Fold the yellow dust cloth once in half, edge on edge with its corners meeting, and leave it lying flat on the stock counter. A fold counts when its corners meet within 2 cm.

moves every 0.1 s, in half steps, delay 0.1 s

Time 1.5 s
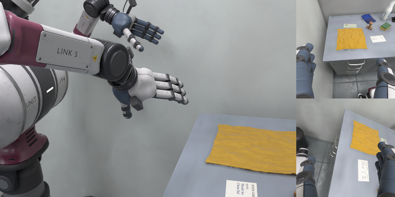C521 R500571428536566566591461488126t500425645i523574647m500574647r477574647e433508330 L498551523577555469459508409126t500576645i523426647m500426647r477426647e412565591

hold
Re505512493
Re511532481
Re517548472
Re520558469
R500500500e522564470
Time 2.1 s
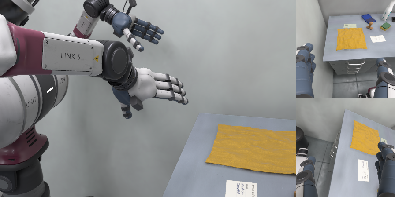C521 R500571428536566566591461488126t500425645i523574647m500574647r477574647e436516325 L498551523577555469459508409126t500576645i523426647m500426647r477426647e412565591

Re523568472
Re523570477
Re524572481
Re524574486
Re524570492
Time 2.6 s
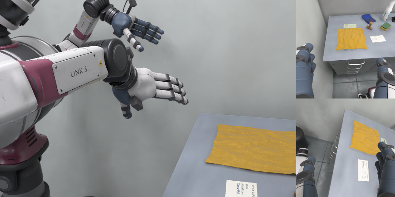C521 R500571428536566566591461488126t500425645i523574647m500574647r477574647e441531320 L498551523577555469459508409126t500576645i523426647m500426647r477426647e412565591

Re523574496
Re522572498
Re526578505
Re524576509
R499502502t500507500i500493500m500493500r500493500e521564512 L503502499t500492500i500508500m500508500r500508500
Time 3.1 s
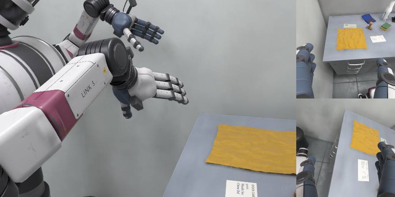C521 R500571428536566566591461488126t500425645i523574647m500574647r477574647e447550319 L498551523577555469459508409126t500576645i523426647m500426647r477426647e412565591

R500504506498500499500t500512500i500488500m500488500r500488500e516532510 L508506496504504501500t500488500i500512500m500512500r500512500
R498508512494502498500i500489500m500489500r500489500 L514512490507508505500t500488500i500512500m500512500r500512500
R498514518492504497500t500509499i500490499m500490499r500490499 L524520486509512505500t500491499i500511499m500511499r500511499
R497518525491504495500t500507499i500489499m500489499r500489499 L535526479512518507500t500493500i500511500m500511500r500511500
R495522530488506493500t500506500i500489500m500489500r500489500 L544534473517522511500t500494500i500511500m500511500r500511500
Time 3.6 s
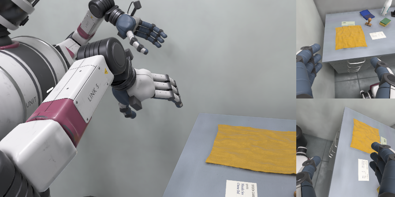C521 R500574431539568562591459488104t500437645i523559647m500559647r477559647e452557322 L502554520574559467452511413103t500562645i523442647m500442647r477442647e416563591

R495526537485508494500t500506500i500488500m500488500r500488500 L552540468519526511500t500494500i500505500m500505500r500505500
R494528540483508494500t500507500i500487500m500487500r500487500e542484547 L557542466521528512500t500493500i500505500m500505500r500505500
R493530542484508492500t500508500i500488500m500488500r500488500e544488554 L558544464523530513500t500492499
R496530541484508492500t500509500i500489500m500489500r500489500e543488556 L559544462523530513500t500501500
R496530541483508494500t500510500i500495500m500495500r500495500e543486563 L559544462523528513500t500493500i500507500m500507500r500507500
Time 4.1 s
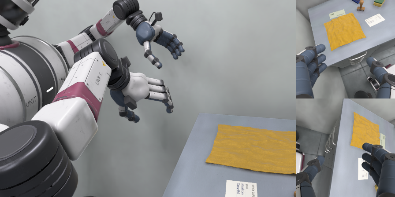C521 R498581441547573550587452488078t500446645i523541647m500541647r477541647e461553332 L515565511557574463431519430085t500553645i523451647m500451647r477451647e434557589

R493530542483508494500t500510500i500496500m500496500r500496500 L558544464523528513500t500497500i500501500m500501500r500501500
R493530542484508492500t500511500 L558544464520530514500t500492500i500503500m500503500r500503500
R494530540484508492500t500505500i500499500m500499500r500499500 L559546462520530514500t500498500i500498500m500498500r500498500
R496530541483508494500t500504500i500496500m500496500r500496500 L559546462523528513500
R495532543483508494500i500499500m500499500r500499500 L559544462524528511500
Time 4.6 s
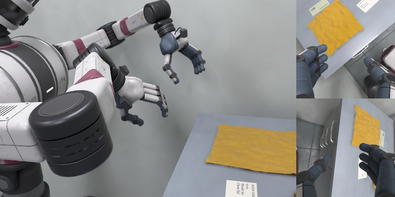C521 R497590452555576533583445490061t500458645i523536647m500536647r477536647e473548354 L532578501535588468411520459078t500549645i523453647m500453647r477453647e462551577

R493530542482508491500t500504499i500498500m500498500r500498500e527492582 L559544462524530511500
R493530542482508491500t500512498i500495499m500495499r500495499e523496583 L559544462523530513500e580500433
R493532542483508494500t500501500i500501500m500501500r500501500 L559546462523528513500
R495532543483508494500t500501500 L559546460521528512500
R493530542483508494500 L559544460521530512500
